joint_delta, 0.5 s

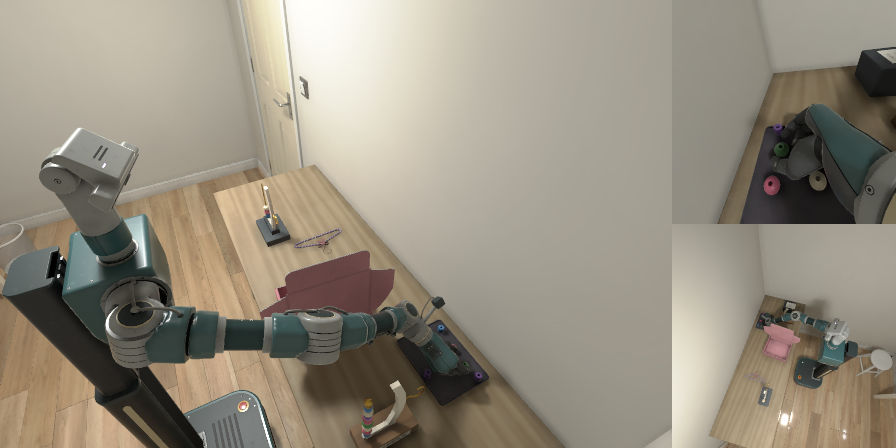R joints 77 20 -125 40 -134 59 -8, 767 -343 37, 69 -13 -71, -18 -98 1, 21, tips 15 22 124, 15 72 125, 7 43 74, -10 40 66, -21 39 60. Torso joints 725. Base. Camera 255 -678 1000, 30 70 -65, 90 -42 -4

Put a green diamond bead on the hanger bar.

R465473505426506468484491t500506500i500494500m500500500r500500499l500500500 B500500500
